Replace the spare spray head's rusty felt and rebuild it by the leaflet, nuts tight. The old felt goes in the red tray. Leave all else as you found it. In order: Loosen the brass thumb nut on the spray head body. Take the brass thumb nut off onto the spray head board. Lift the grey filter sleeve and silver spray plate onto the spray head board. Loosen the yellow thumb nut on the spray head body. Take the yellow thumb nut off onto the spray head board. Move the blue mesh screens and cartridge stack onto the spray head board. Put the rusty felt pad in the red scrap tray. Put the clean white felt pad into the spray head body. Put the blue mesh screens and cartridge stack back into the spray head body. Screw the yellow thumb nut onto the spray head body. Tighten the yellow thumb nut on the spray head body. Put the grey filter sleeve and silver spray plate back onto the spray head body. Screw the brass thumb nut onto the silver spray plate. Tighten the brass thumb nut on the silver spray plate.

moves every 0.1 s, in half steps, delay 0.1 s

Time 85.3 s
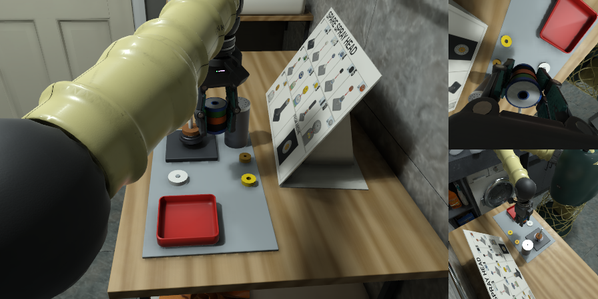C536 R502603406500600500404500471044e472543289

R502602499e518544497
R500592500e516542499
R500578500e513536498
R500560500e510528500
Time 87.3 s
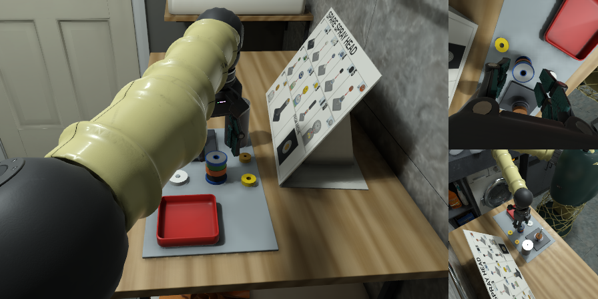C536 R502611405500600500404500471059e475550287

R482404527e483454529
R475416544e484458543
R464442567e489468561
R457468581e492478573
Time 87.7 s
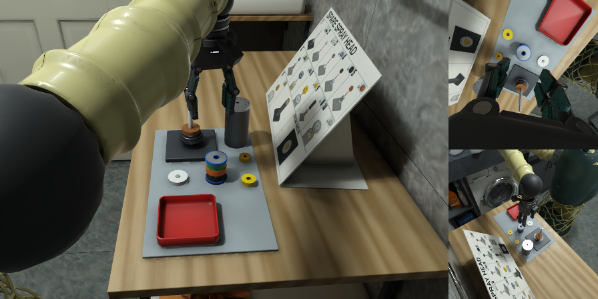C536 R498591412500600500404500471059e471540293

R456488584e494484575
R458500576e495492567
R466506560e497498551
R477512540e500502534
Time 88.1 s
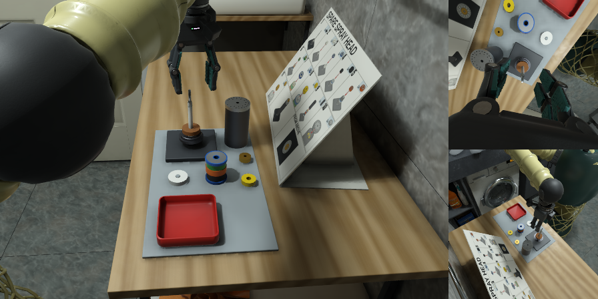C536 R489589429500600499404500471059e469536309

R489510520
hold
hold
hold
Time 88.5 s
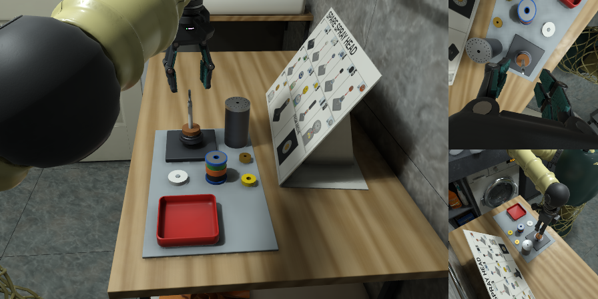C536 R487591433500600500404500472059e469536314

R501528497516500506500
R504560495533500509500e534564430
R506576488540500511500e539584412
R503578491540500511500e536592412
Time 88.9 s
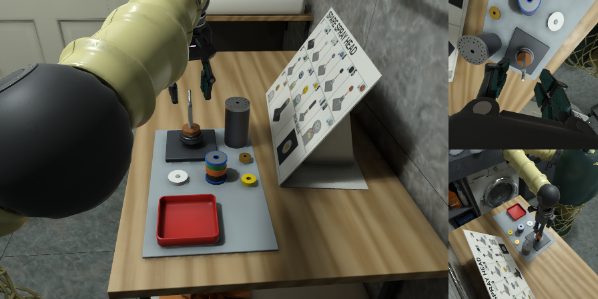C536 R487599432496599515404500471059e473543307

R499576496534500510500e529590426
R502572496527500508500e522580444
R502560499516500506500e514556468
R500544500e508532487
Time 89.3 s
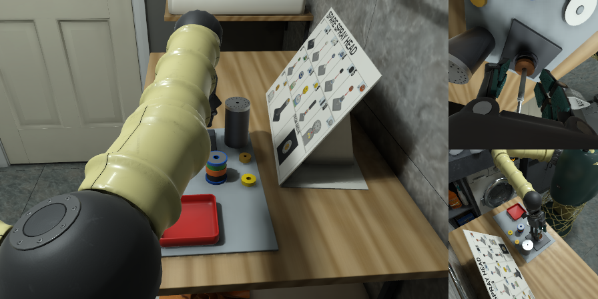C536 R488615431489593536404500471059e479561292

R498524501e503514498
R500508500
hold
hold
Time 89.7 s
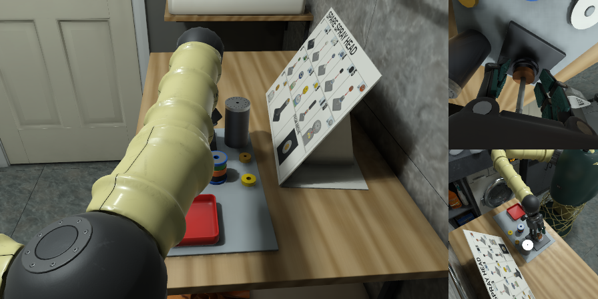C536 R487619431489592537404500471059e480565290

R500500500500500500476
hold
hold
hold
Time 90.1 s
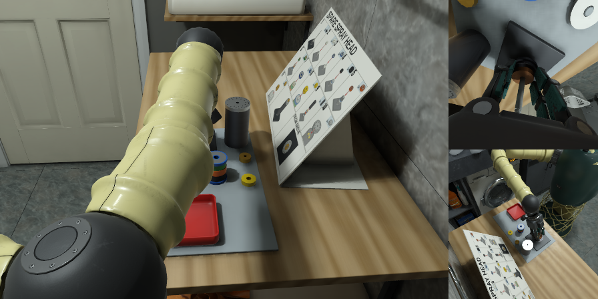C536 R487619431489592537404500471040e480565290

hold
R501500502500500500493
R501500502499500498504
hold
hold
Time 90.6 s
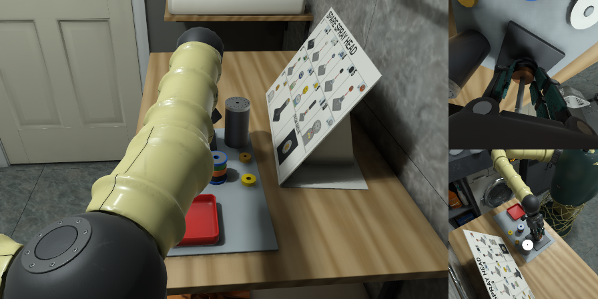C536 R487619431489592537404500471039e480565290

hold
hold
R500478500
R500452500e494480499
R500426500e492470498
